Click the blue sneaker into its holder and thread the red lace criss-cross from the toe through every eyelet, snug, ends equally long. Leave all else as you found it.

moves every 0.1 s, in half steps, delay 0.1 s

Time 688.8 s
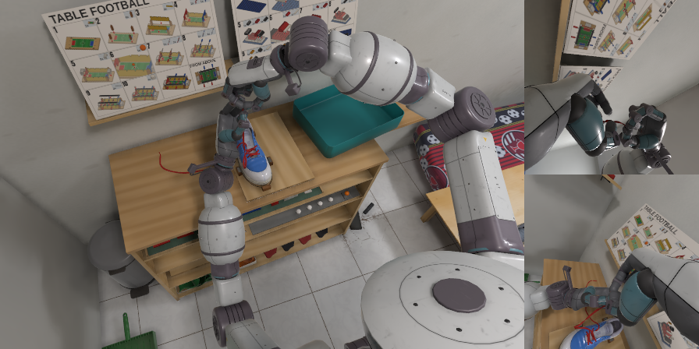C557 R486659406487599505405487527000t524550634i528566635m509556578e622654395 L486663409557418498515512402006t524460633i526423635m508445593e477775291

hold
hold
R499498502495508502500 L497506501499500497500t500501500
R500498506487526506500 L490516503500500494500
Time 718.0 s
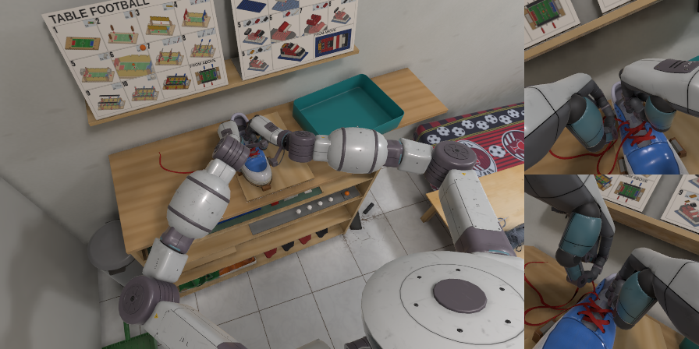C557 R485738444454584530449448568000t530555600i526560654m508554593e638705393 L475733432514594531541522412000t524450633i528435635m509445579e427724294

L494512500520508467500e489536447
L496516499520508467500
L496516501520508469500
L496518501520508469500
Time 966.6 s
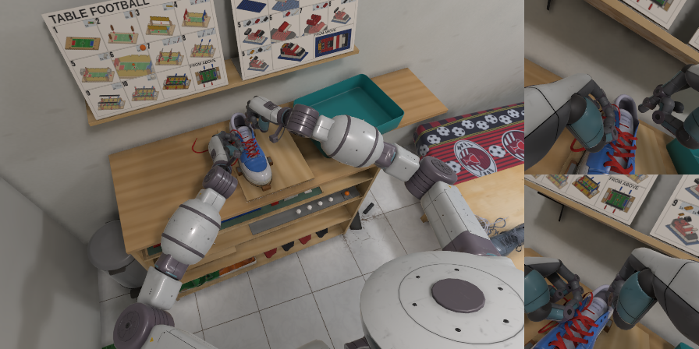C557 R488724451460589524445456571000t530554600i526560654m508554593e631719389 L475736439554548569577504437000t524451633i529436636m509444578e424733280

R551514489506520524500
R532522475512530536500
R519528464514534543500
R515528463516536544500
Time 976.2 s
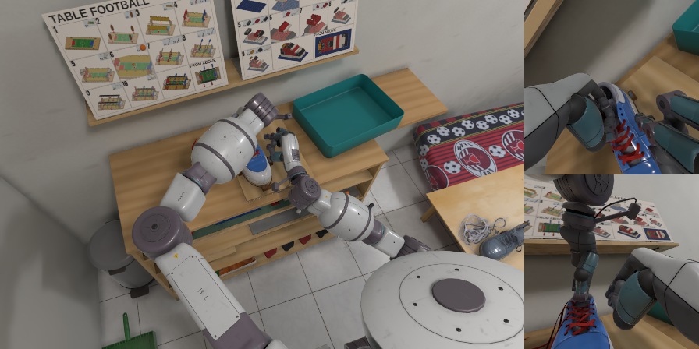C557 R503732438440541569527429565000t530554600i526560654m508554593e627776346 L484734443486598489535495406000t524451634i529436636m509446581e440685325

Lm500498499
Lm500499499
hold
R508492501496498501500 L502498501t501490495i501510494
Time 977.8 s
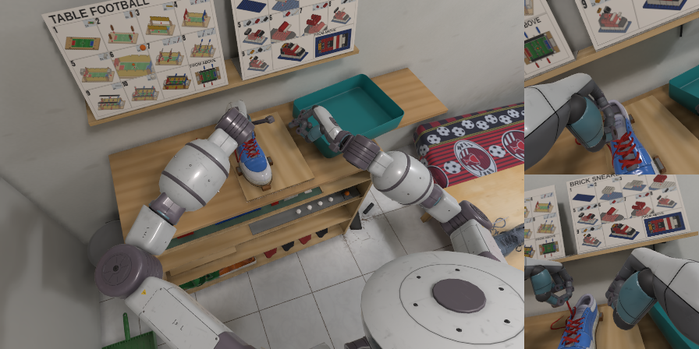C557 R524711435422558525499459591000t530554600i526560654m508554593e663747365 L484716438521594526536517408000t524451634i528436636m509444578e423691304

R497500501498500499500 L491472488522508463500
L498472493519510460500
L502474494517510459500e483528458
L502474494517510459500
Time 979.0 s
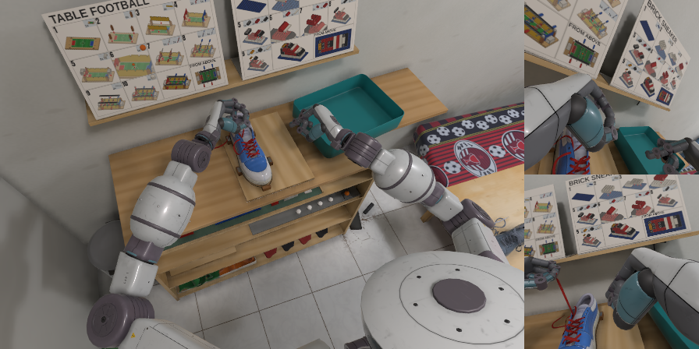C557 R525711436422558524498460591000t530554600i526560654m508554593e664746366 L486696434584535542536522409000t524451634i528436636m509444578e416713282

L508476496513508464500e525560502
L507482498511506470500e530562506
L504492499506504483500e521542506
Le509518503
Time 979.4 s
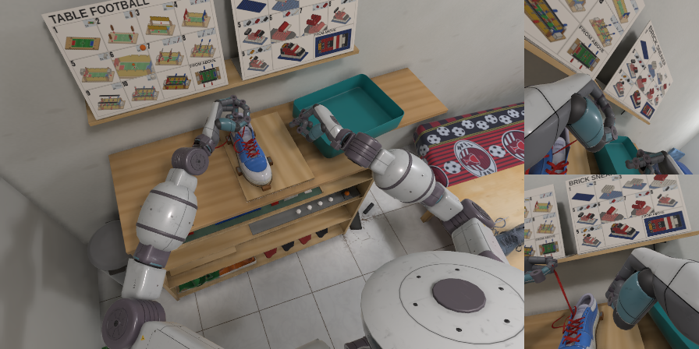C557 R524711436422558524498460591000t530554600i526560654m508554593e664746366 L487690433591512540537521409000t524451634i528436636m509444578e420723282

hold
hold
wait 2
R502500501
hold
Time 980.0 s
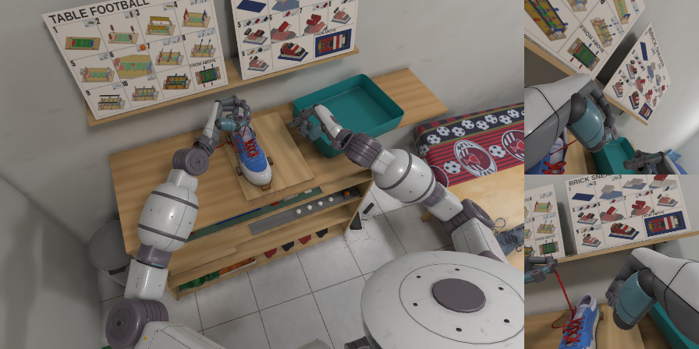C557 R525711436422558524498460591000t530554600i526560654m508554593e664746366 L487690433591511539536521409000t524451634i528436636m509444578e421726282

R502500501
hold
hold
L506478496503500497500
L509452493504502495500
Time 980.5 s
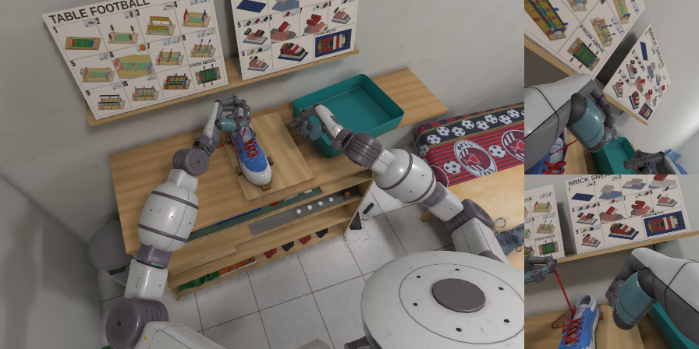C557 R525711436422558524498460591000t530554600i526560654m508554593e664746366 L487690433591511539536521409000t524451634i528436636m509444578e421726282

L510438491502502494500e488470504
L510440491502502494500e487466502
L508448490502500494500
L505456491502500494500
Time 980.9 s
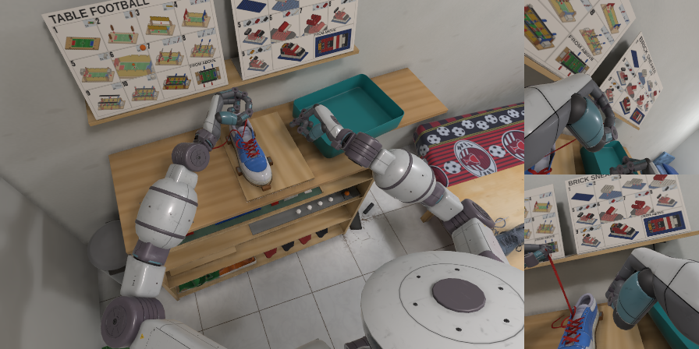C557 R525711436422558524498460591000t530554600i526560654m508554593e664746366 L490679431592507538536521409000t524451634i528436636m509444578e420721283

L504468495
L505478498
L503484497
L503486497
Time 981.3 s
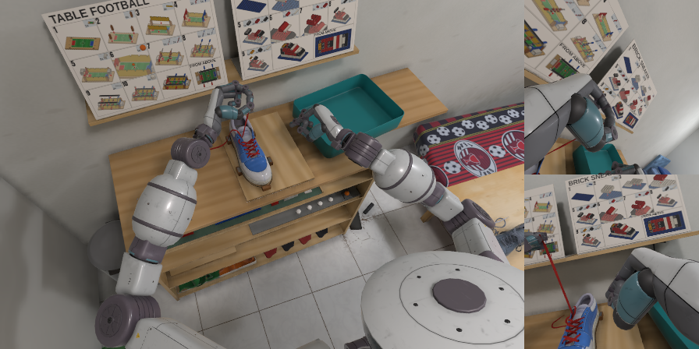C557 R525711436422558524498460591000t530554600i526560654m508554593e664745366 L491672430592504538537521409000t524451634i528436636m509444578e418717284

L501484496
L501482496
L501482498
L503486499
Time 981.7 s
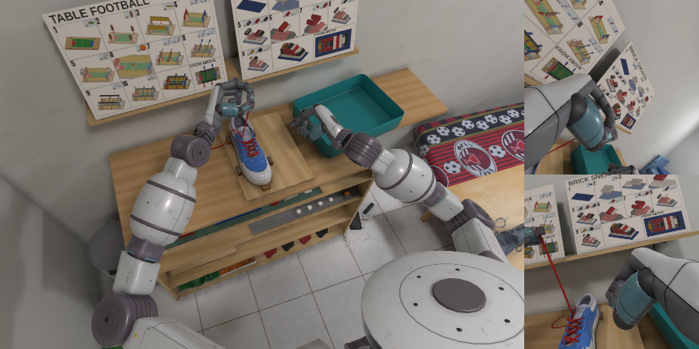C557 R525711436422558524498460591000t530554600i526560654m508554593e664745366 L491668429592504538537521409000t524451634i528436636m509444578e417714284

L503492499
hold
hold
hold
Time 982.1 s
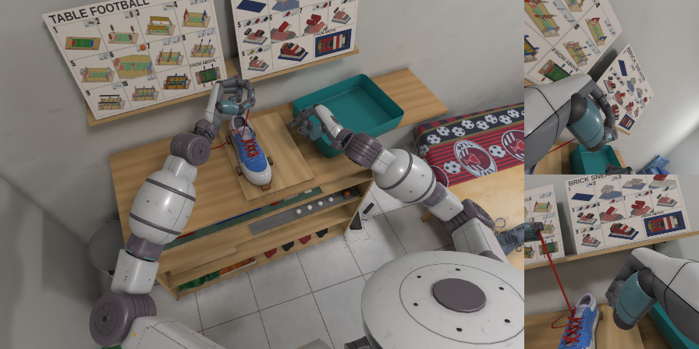C557 R525711436422558524498460591000t530554600i526560654m508554593e664745366 L492667429592504538537521409000t524451634i528436636m509444578e417713284

L500496500499500502500
L501492498
L501490498499500504500
L501490498
L501490498499498504500
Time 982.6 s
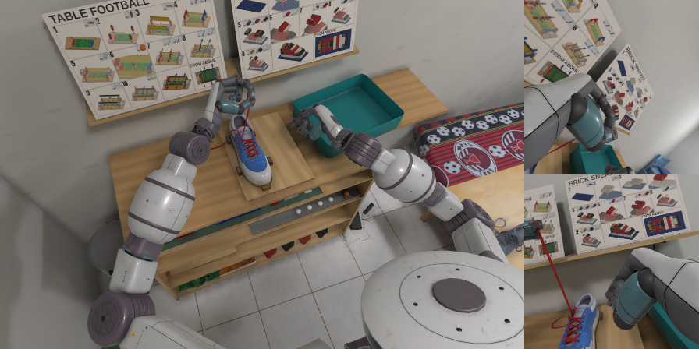C557 R525711436422558524498460591000t530554600i526560654m508554593e664745366 L492665429592506538536521409000t524451634i528436636m509444578e416711284

L501492498
L501492498
hold
hold
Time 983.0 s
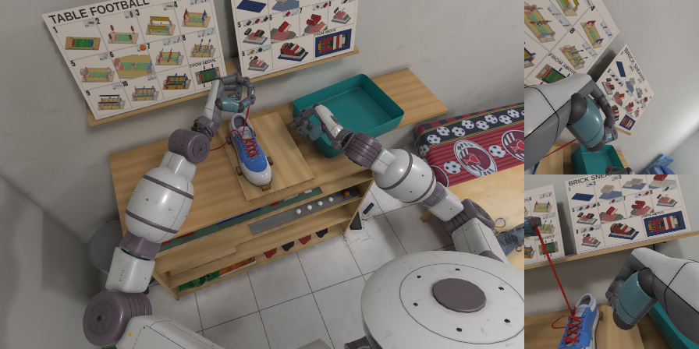C557 R525711436422558524498460591000t530554600i526560654m508554593e664745366 L492664429592508539537521409000t524451634i528436636m509444578e415708283

hold
L469512487489500507500e483480475
L437524473477498511500
L419528465472496513500
L421532465472496513500
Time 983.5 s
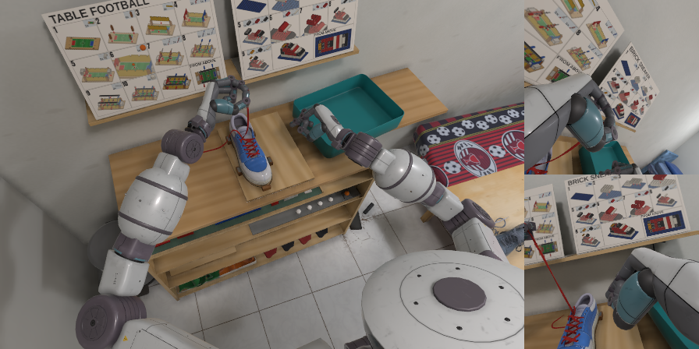C557 R525711436422558524498460592000t530554600i526560654m508554593e664746366 L486667426591514539537516408000t524451634i528436636m509444578e413705279

L423538470474496514500
L426544476475498517500e483470460
L428552476480498520500
L427558478487496525500
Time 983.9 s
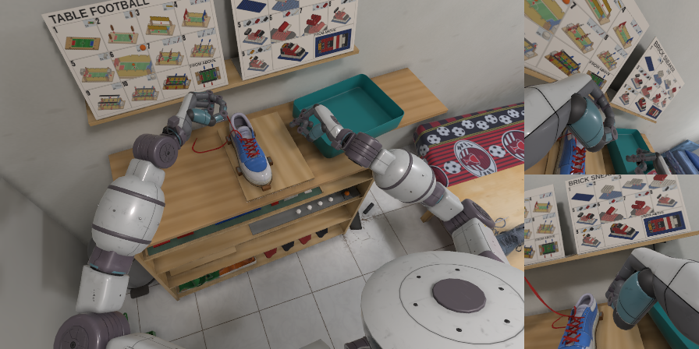C557 R525711436422558524498460591000t530554600i526560654m508554593e664745366 L470675420588530537538502408000t524451634i528436636m509444578e408699269

L431566479490496528500
L432568482491496526500
L436572483491496526500
L441574485491496526500
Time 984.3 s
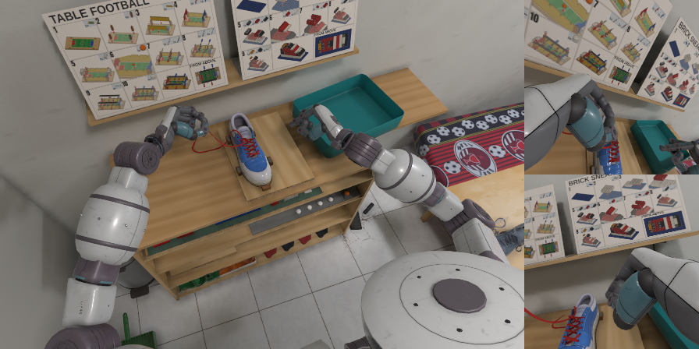C557 R525711436422558524498460591000t530554600i526560654m508554593e664745366 L455689415580548536540502409000t524451634i528436636m509444578e406697262

L451576489492494527500e495494479
L460578492495490526500e495494479
L474580497496488522500e496498482
L483584500496486522500e500508489
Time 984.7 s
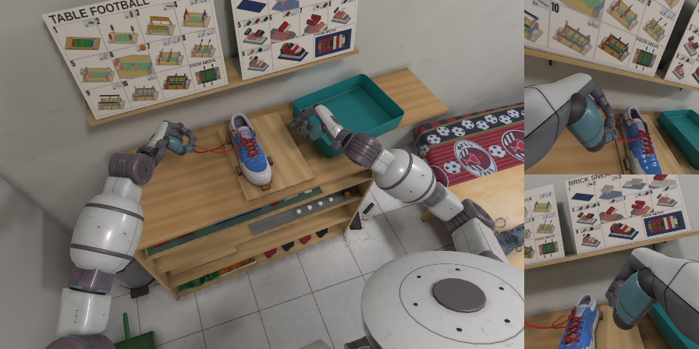C557 R525711436422558524498460591000t530554600i526560654m508554593e664745366 L443706413568564537544505410000t524451634i528436636m509444578e405697257

L488586504498486523500e501514492
L490584505498486523500
L492582506496484522500
R500500500 L495570509496484524500
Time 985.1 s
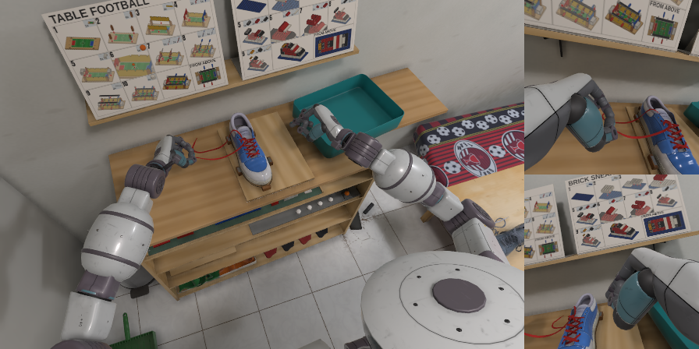C557 R525711436422558524498460592000t530554600i526560654m508554593e664746366 L440724414553574541552511415000t524450634i528436636m509444578e405699255

L500562511495484526500
L501554515495482526500
L504548518497482526500
L503544520494482528500e514522539
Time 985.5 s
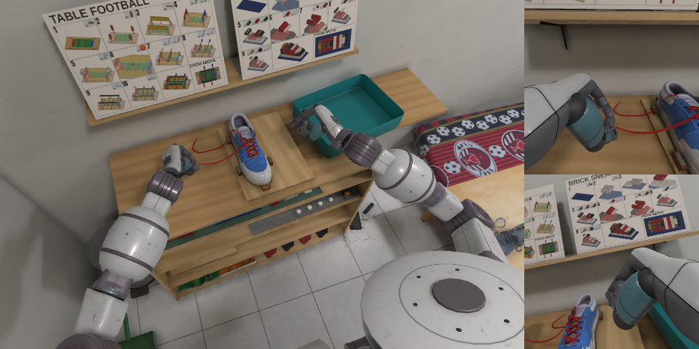C557 R525711436422558524498460591000t530554600i526560654m508554593e664746366 L438738416534583544559518421000t524450634i528436636m509444578e407705259

L505540523491482526500e516514550
L504538525487484525500
L506536525484484522500
L508534526480484520500
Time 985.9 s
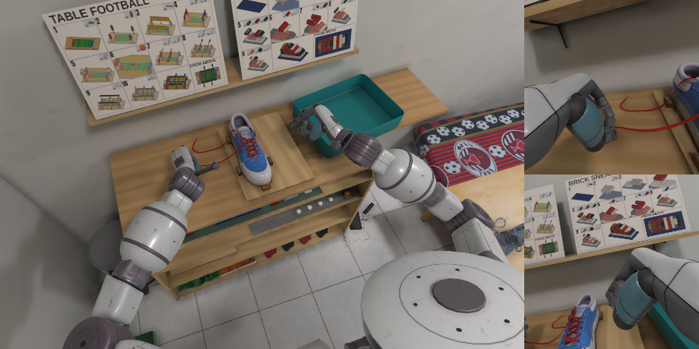C557 R525711436422558524498460591000t530554600i526560654m508554593e664746366 L438747421513590542564525427000t524450634i528436636m509444578e410709268

L508530526479486518500
L508528524479488516500
L507524522483490511500
L508522518485494505500
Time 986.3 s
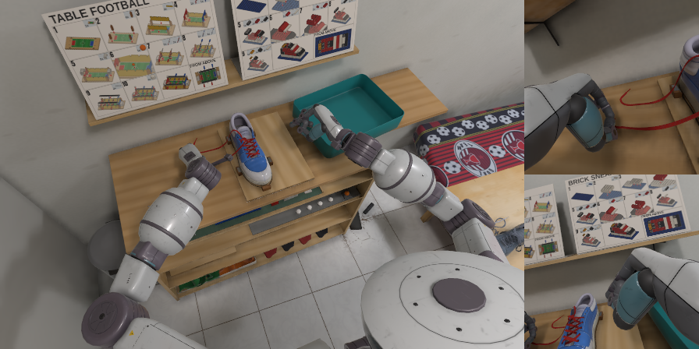C557 R525711436422558524498460591000t530554600i526560654m508554593e664746366 L438754425498595530568523431000t524450634i528436636m509444578e415710282

L509518516487494502500
L510516514487494502500
L510518514487496502500
L508516513487496502500e517492536
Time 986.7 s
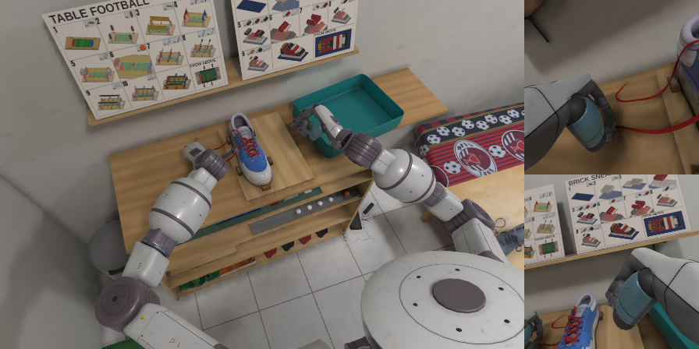C557 R525711436422558524498460591000t530554600i526560654m508554593e664746366 L440759428495598520571518432000t524450634i528436636m509444578e420711291

L506510508491496501500t501494496i501505496m500500503
L503502503t501502498i500497498m500501507
Lt500507500i499491499m500501513
Lt500508500i499490500
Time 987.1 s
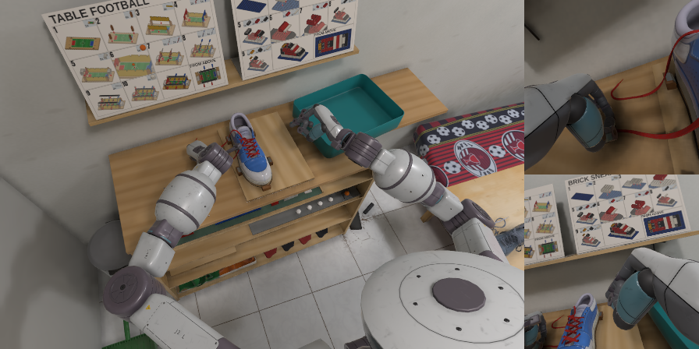C557 R525711436422558524498460592000t530554600i526560654m508554593e664746366 L441761430494599513572514432000t524451633i528435635m509445581e422710296

hold
Lt500502500m500500503
hold
hold
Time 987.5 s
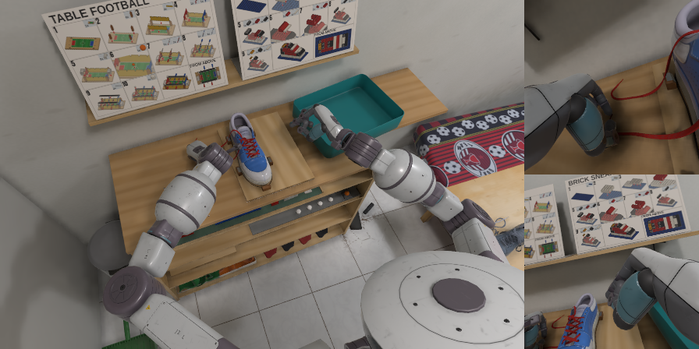C557 R525711436422558524498460591000t530554600i526560654m508554593e664746366 L441761430494599513572514432002t524458633i527425635m509446593e422710296

Li500501500
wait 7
L498498499
hold
hold
hold
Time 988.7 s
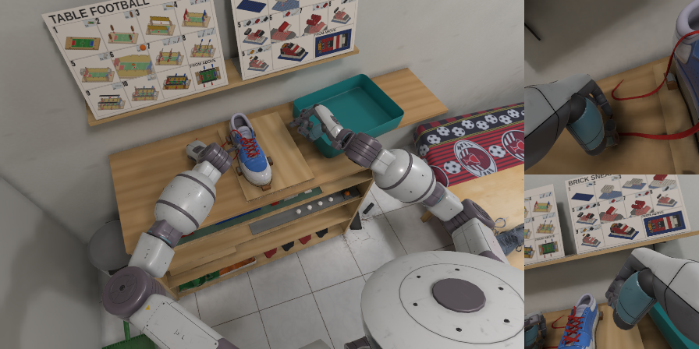C557 R525711436422558524498460591000t530554600i526560654m508554593e664746366 L441761430494599513572514432001t524458633i527426635m509446593e422710296

L500480500
L499460504t500501500i500499500
L491458518501490498500
L483474534502478494500
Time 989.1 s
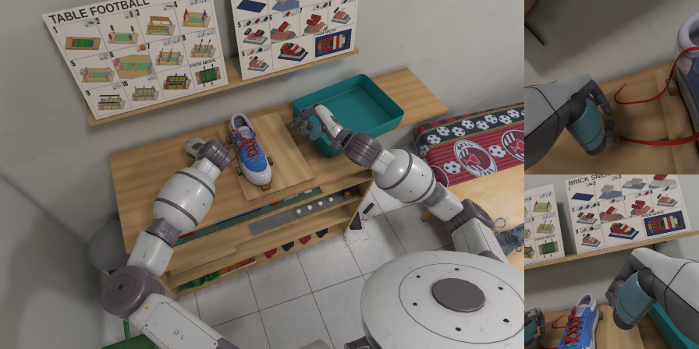C557 R525711436422558524498460591000t530554600i526560654m508554593e664746366 L441756430494599514573514433002t524458633i527425635m509446593e422709296

L475490551505468493500e535494555
L467496563505462491500e545494565
L464498566505460491500e554494575
L466498566505458491500e562496575
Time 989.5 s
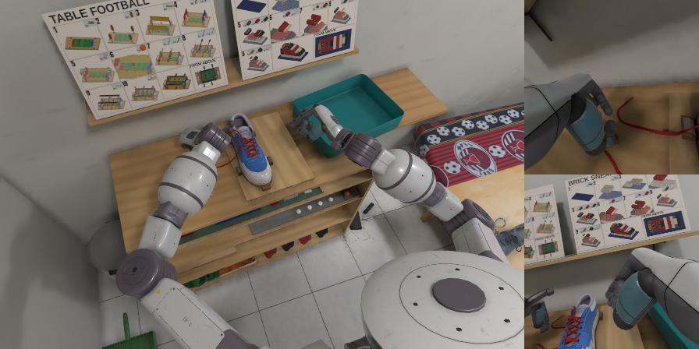C557 R525711436422558524498460591000t530554600i526560654m508554593e664745366 L435753442497599515587510452003t524459633i527425635m509446593e428707306

L466498566507458492500e568490577
L467498563506460494500
L478498539505474498500
hold
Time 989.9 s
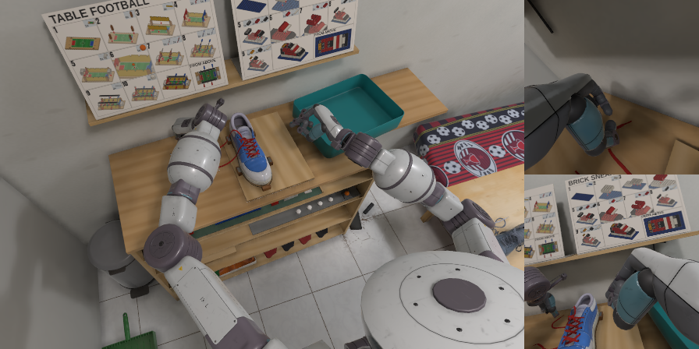C557 R525711436422558524498460591000t530554600i526560654m508554593e664745366 L428753455499598517598504479003t524459633i527425635m509446593e442705322

hold
hold
L507514515497500501500t500499500
L515526529i500501500
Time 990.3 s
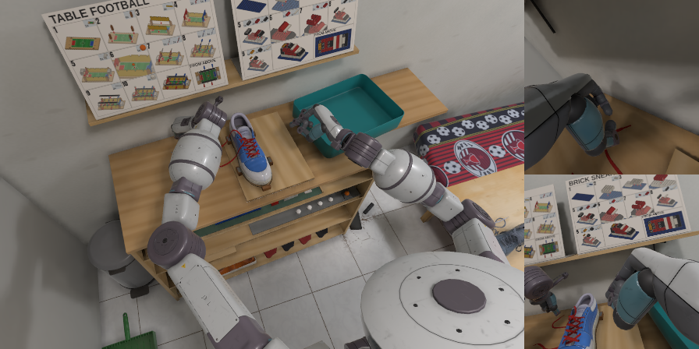C557 R525711436422558524498460591000t530554600i526560654m508554593e664745366 L427753455498598518598505481003t524459633i527425635m509446593e444705324

L516530527497500501500
L508526513
L501522503
L498518499
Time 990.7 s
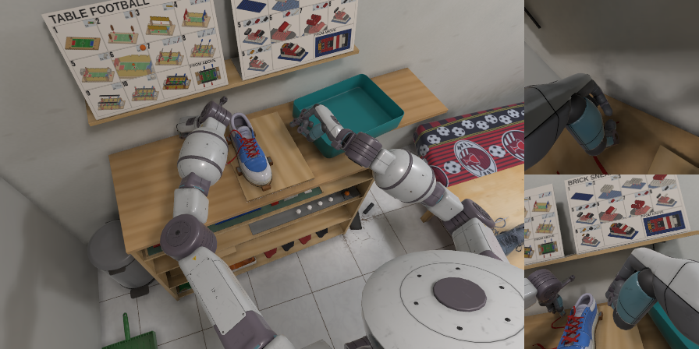C557 R525711436422558524498460592000t530554600i526560654m508554593e664745366 L430759460498599516598505481001t524458633i527426635m509446593e451706329

L500512500
hold
hold
hold
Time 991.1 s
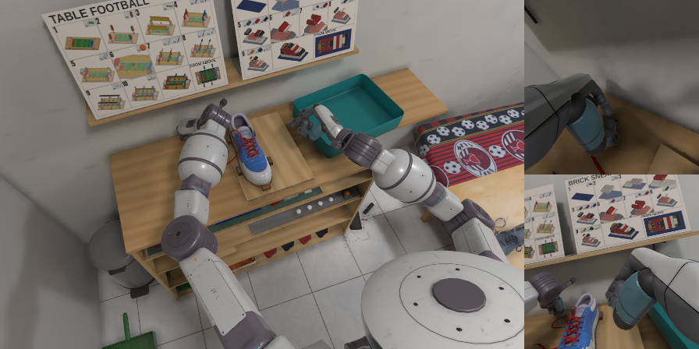C557 R525711436422558524498460591000t530554600i526560654m508554593e664745366 L430761460498599517598505481001t524458633i527426635m509446593e451707329

L500506500
L502514501
L502518501
L502516501
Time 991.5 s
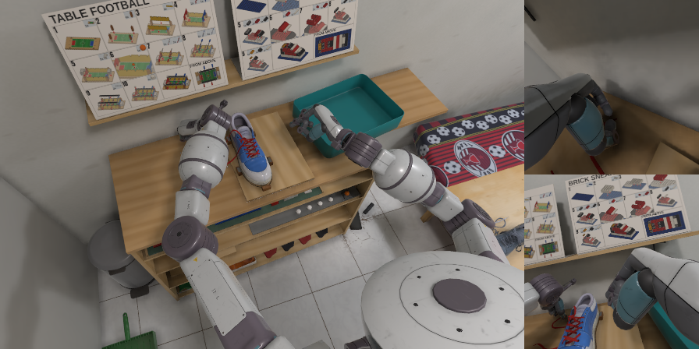C557 R525711436422558524498460591000t530554600i526560654m508554593e664745366 L430763460498599516598505481001t524458633i527426635m509446593e452708329

hold
hold
Li500502500
Lt500497501i500505500
hold
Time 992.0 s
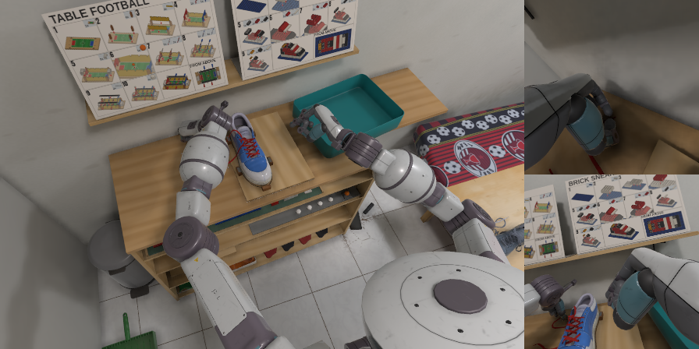C557 R525711436422558524498460591000t530554600i526560654m508554593e664745366 L431764460498599517598505481000t524456632i527426635m509446593e452709329

Li500505500
Lt500497501i500505500
hold
Lt500497501i500503500
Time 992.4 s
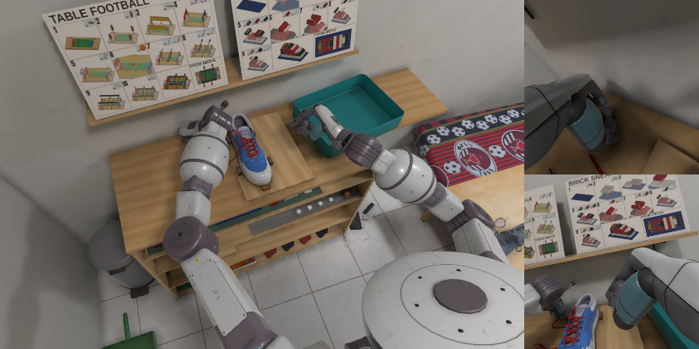C557 R525711436422558524498460591000t530554600i526560654m508554593e664745366 L431764460498599517598505481000t524454632i527432636m509446593e452709329

Lt500497501
Lt500497501
Lt500501500
L496510501t501499499i501503498m500500499
Lt501497498i501505497m500501496
hold
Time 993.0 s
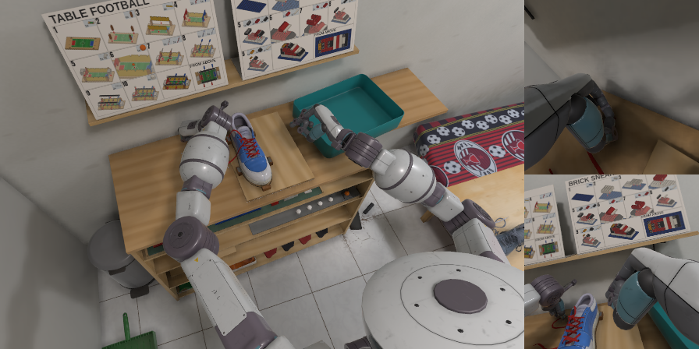C557 R525711436422558524498460591000t530554600i526560654m508554593e664745366 L431764460498599517598505481000t524452632i528435636m509446593e452709329

Lm500500496
Lm500500496
Lm500500496
Lm500500496
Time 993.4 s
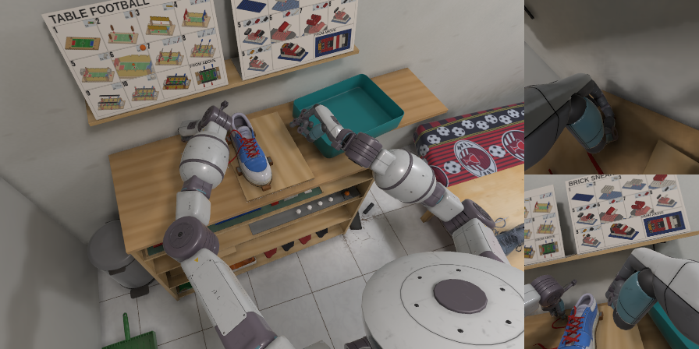C557 R525711436422558524498460591000t530554600i526560654m508554593e664745366 L431764460498599517598505481000t524451632i528435635m509446588e452709329

L497506501i501505498m500500496
L497500501t501493498i502508496m500500496
L497494501t501492497m500500497
L497484501i501508495m500499497
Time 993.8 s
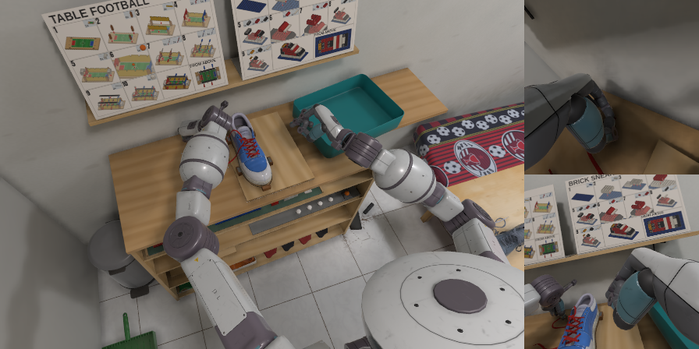C557 R525711436422558524498460591000t530554600i526560654m508554593e664746366 L431764460498599517598505481000t524451632i528436635m509446583e452709329

L500476500i501509494
L501472498t500495498i500506496m500499498e492482499
L501474498t501497499i501504498m500499498
L500482500t500497499m500499499
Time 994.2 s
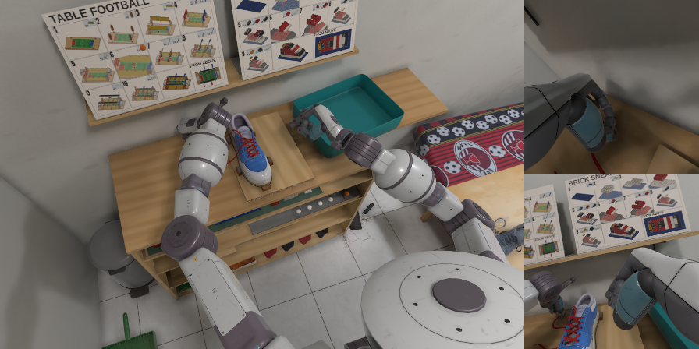C557 R525711436422558524498460591000t530554600i526560654m508554593e664745366 L430759460498599517598505481000t525451633i529436636m509445580e451706329

hold
hold
hold
Rt500501509i499510503
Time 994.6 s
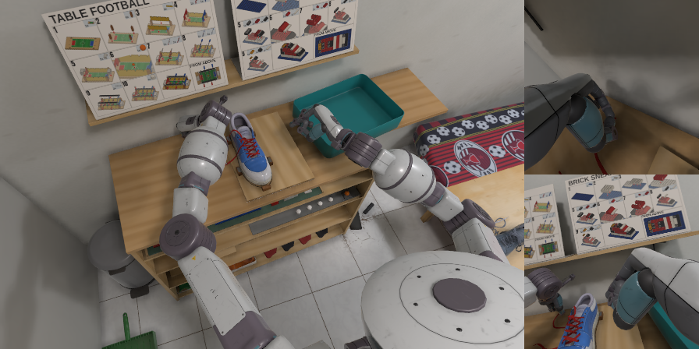C557 R525711436422558524498460591000t530554600i526560654m508554593e664745366 L430757460498599517598505481000t524451633i528435636m509444578e451705329

Rt498492533i497530505
Rt494464551i496553502
Rt493440543i497551499
Rt494441520i499541494
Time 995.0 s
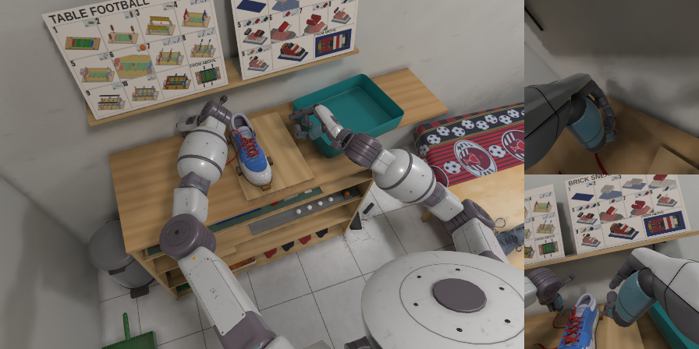C557 R525711436422558524498460591020t526537643i522599659m508554593e664745366 L430757460498599517598505481000t524451633i528435636m509444579e451705329

Rt498465501
Rt499485497
hold
hold
